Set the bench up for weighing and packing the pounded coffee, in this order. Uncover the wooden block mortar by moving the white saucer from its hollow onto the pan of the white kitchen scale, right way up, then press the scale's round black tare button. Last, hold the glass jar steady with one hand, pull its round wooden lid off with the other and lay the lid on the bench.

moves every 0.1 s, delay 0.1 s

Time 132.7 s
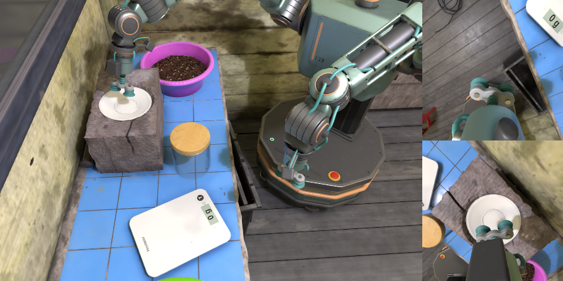C548 R436642425481594472411496546040e507575490 L547661365500600500426500567040e609571399

R502525504
R502524503500500501500
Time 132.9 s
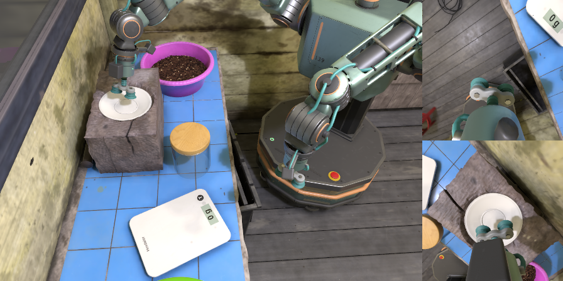C548 R437647426480594472411495546040e506575491 L547661365500600500426500567040e609571399

R502520502
R500515501
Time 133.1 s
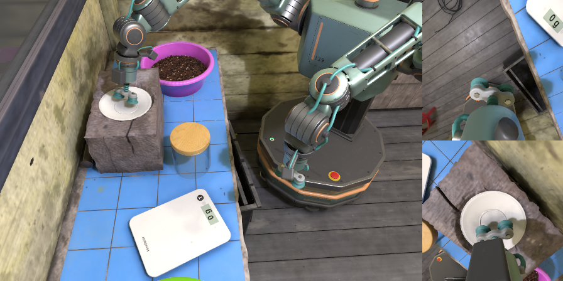C548 R437651427480594472411495546040e506576491 L547661365500600500426500567040e609571399

R499510499
R498509496
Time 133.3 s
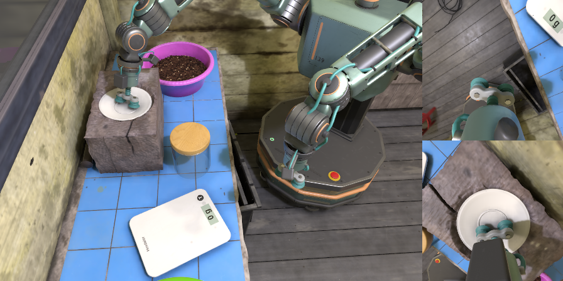C548 R437654427480594472411495546040e505577490 L547661365500600500426500567040e609571399

R497508495
R497508494
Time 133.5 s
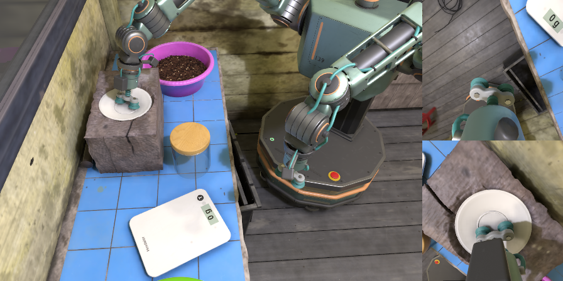C548 R437655426480594472411494546040e505578490 L547661365500600500426500567040e609571399

R498506496
hold
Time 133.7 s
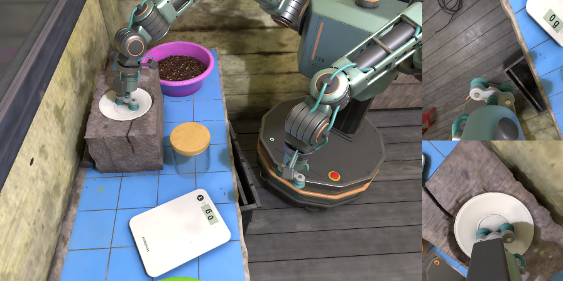C548 R436657425480594472411494546040e504579489 L547661365500600500426500567040e609571399

hold
R499503499500500500460 L499500500
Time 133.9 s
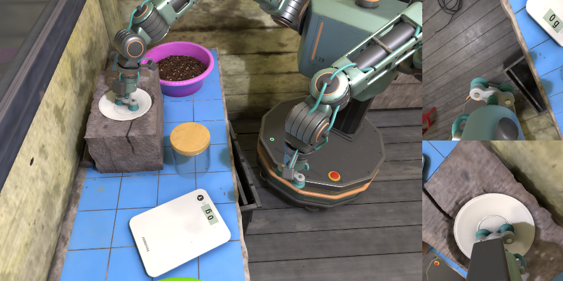C548 R436657425480594472411494546040e504580488 L547661365500600500426500567040e609571399

hold
hold
